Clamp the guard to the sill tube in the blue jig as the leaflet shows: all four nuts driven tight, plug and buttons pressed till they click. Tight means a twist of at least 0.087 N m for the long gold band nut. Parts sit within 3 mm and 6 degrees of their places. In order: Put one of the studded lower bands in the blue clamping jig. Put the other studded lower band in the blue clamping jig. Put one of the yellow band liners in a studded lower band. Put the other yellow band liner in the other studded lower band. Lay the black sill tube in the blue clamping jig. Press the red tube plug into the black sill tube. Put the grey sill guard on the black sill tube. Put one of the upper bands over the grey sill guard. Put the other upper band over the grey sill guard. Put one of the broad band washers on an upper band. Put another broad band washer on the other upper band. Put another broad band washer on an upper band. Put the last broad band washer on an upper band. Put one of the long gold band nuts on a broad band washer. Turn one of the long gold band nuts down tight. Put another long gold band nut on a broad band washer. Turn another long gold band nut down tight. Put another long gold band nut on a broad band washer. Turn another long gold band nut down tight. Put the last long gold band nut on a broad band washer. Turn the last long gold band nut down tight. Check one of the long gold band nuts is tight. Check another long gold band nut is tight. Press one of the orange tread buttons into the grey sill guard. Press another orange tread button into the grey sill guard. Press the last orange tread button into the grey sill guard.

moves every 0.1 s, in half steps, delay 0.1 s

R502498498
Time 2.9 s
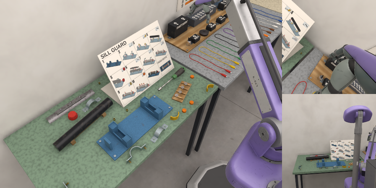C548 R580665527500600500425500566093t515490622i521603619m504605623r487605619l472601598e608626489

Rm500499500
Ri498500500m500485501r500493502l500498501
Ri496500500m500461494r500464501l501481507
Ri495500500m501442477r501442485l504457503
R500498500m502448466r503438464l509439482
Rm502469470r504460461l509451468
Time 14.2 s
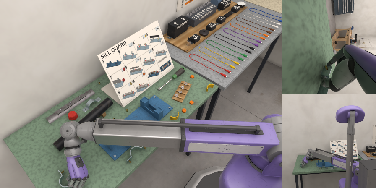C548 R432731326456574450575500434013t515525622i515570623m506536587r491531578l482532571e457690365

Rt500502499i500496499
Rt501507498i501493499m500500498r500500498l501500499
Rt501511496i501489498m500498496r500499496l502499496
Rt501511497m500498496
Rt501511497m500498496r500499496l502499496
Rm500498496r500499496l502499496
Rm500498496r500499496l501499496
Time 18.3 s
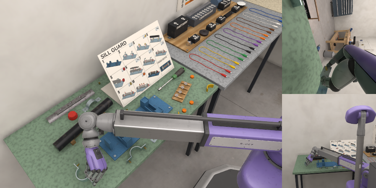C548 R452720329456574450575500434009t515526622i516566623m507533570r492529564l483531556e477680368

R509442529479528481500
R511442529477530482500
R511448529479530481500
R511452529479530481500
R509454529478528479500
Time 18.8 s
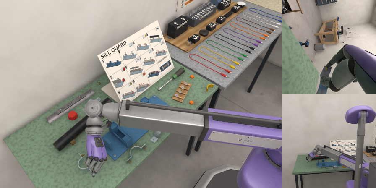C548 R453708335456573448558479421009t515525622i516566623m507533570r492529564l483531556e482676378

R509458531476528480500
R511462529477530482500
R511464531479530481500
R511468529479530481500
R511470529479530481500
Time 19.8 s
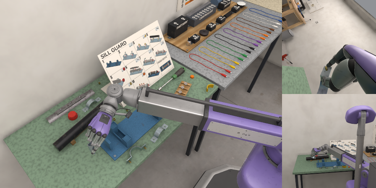C548 R457693349454569445502438421009t515525622i516566623m507533570r492529564l483531556e501675393

R511486529479530481500
R511488529479530481500t502520493i502482495
R513490528478530479500
R511490529478530479500
R511490529479530481500
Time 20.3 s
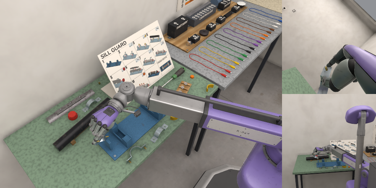C548 R459690356451567444473428437009t514525622i515566623m507533570r492529564l483531556e512677396

R511492529479530481500
R511494529479530481500
R511494529479530481500
R511496529479530481500
R513496528480530479500
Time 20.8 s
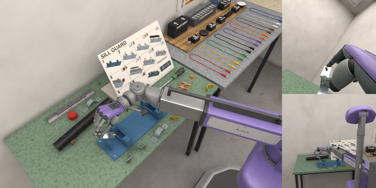C548 R461689363449565444447425461009t514525622i515566623m507533570r492529564l483531556e523678396

R511498529480530479500
R511498529479530481500
R511502529479530481500
R511504529479530481500
R511508529480530479500t504521493i503482496
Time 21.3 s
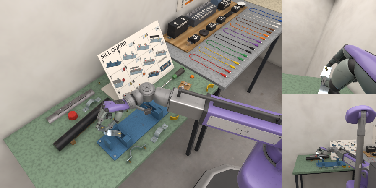C548 R463689370446564446428431490009t514525622i515566623m507533570r492529564l483531556e532678395

R511510529480530479500
R511512529480530479500
R511514529479530481500
R511518529479530481500
R511520529478530479500
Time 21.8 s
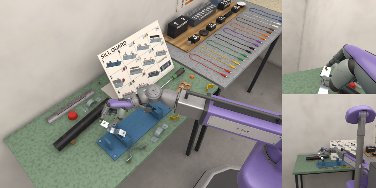C548 R464692377444564448419445520009t515526622i516566623m507533570r492529564l483531556e538678392

R511524529480530479500
R511528529480530479500
R511530527480530479500
R511534529478530479500
R509536529478530479500
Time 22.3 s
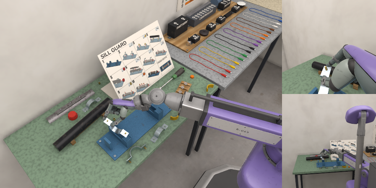C548 R466699384442565450419466548009t515526622i516566623m507533570r492529564l483531556e542680390

R509540529480530479500
R508540525483528481500
R509526517488520486500
R505510507
hold
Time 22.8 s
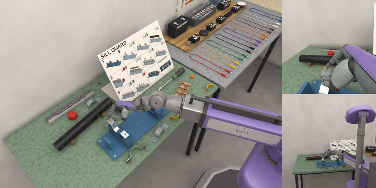C548 R468708390441566453429487569009t515526622i516566623m507533570r492529564l483531556e543682388

hold
hold
R505514505495500497500
R508530509491502493500
R508538509490502491500
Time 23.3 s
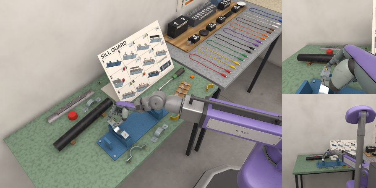C548 R468710390442566452430490570009t515526622i516566623m507533570r492529564l483531556e542682389

R507532507493502495500
R505526503
R504520501500500498500
R502514502
R502510502
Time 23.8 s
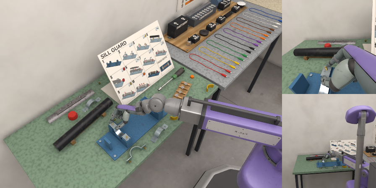C548 R469718391444566450430495571009t515526622i516566623m507533570r492529564l483531556e542688390

R502508502
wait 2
Rt502511497i500491498
R500504500t499500500i499500500r500500499
Rt500499500i500501500r500500499
R500506500r499500500
Rt500500499i500501500r499500500
R502502500t500499500i499502500r500500499
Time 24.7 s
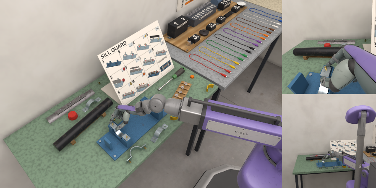C548 R469718391444566450430494571011t515524622i518567623m507533570r492529564l483531556e542689390

R500498500t500496500i499506500m500500501r500500501l500500501
R500492500t500493500i498511500m500501508r500500505l500501505
R500484500t500495500i497512499m500502509r499501510l500500505
R502472502t500498500m500502509l500501509
R502462502t500501500i499500500r499502508
R502460502m500501503l499501507
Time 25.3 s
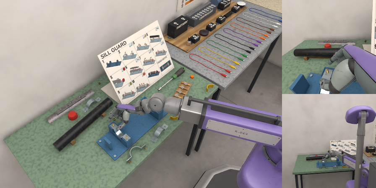C548 R469716391444567450430495571024t515518622i515579622m507534579r492529572l483531562e542686390

R502470502m500501503r500501503l500501502
Ri500498500l500501504
Rm499501503r500500501
hold
R502498500m500501502
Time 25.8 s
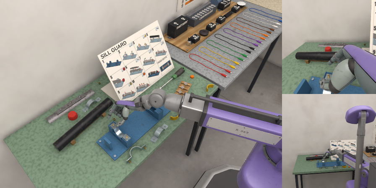C548 R469710391445567450430495571022t515519622i515576623m506536584r491531578l482532569e542682390

R505488495506494501500t500499500i500501500m500500502l500500501
R510470484516486499500m500500502
R512454476526478498500
R513448471530474497500
R513448471530474497500
R513450471530474497500
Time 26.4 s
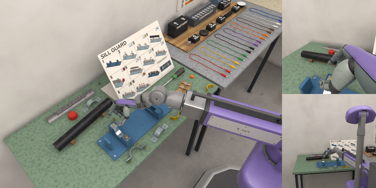C548 R471704388451574454422486561023t515518622i515577623m506536587r491531578l482532570e543675388

R514448473530474499500
R514448473530474499500
R513448471530474499500
R515450471530474499500
R515448471530472499500
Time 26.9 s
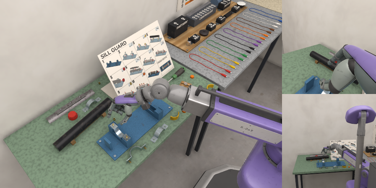C548 R474692381461586466411475538023t515518622i515577623m506536587r491531578l482532570e543663384

R515448471530474499500
R513448469532474499500
R515448469532474499500
R515450471530474499500
R517450471530474499500
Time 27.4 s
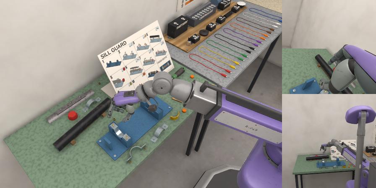C548 R478679374469594484405469506023t515518622i515577623m506536587r491531578l482532570e544648378

R515450469531474501500
R515448469531474501500
R515448471531474501500
R517448471530474499500
R517448469530474499500
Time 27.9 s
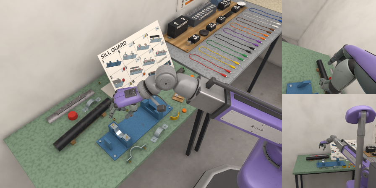C548 R481668368470595501406470481023t515518622i515577623m506536587r491531578l482532570e545639372

R517448469531474501500
R517448469531476501500
R519448468531476501500
R519448468533474501500
R519448470531474501500
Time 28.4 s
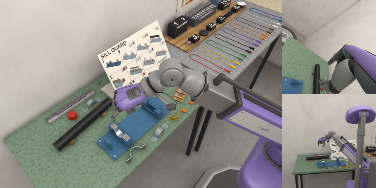C548 R485656360467592520413479455023t515518622i515577623m506536587r491531578l482532570e546627364

R517448471531474501500
R519448468531474501500
R517450469531476501500
R518452473529478501500
R513464482520484501500
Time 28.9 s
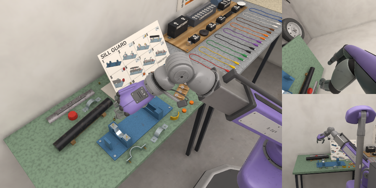C548 R489643353460585536426493433023t515518622i515577623m506536587r491531578l482532570e548615356

R509480490
hold
R500498502500500500500
hold
R502500502
R502504502
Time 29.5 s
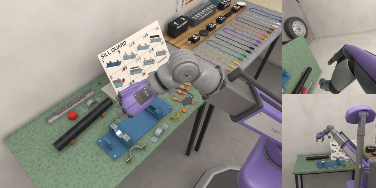C548 R490639351457581540431500428023t515518622i515577623m506536587r491531578l482532570e549611353

R502510502e500512500
R502518502e500520498
R502526502e500528500
R502534502e500536498
R502542502e498544500
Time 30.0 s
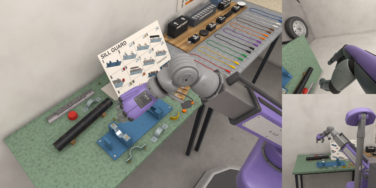C548 R490643351457581540431499428023t515518622i515577623m506536587r491531578l482532570e549615353

R502550502e500552500
R502554502e500554500
R502548502e500550500
R502544502e500546500
R502546500e498548498
